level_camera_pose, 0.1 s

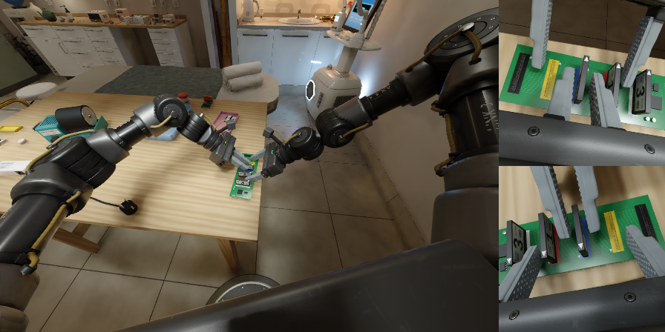R 9 452 382, -73 67 14, 19 0 98, 92. L -16 440 388, 73 67 -13, -18 1 -98, 18. Base. Camera 1334, 0 76 65, 100 0 0
R502613345427567514519500598092 L496610347573567487482501402018 B500500500

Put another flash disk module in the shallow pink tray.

R503617346429570513519500598092 L496610348573567487482500402000
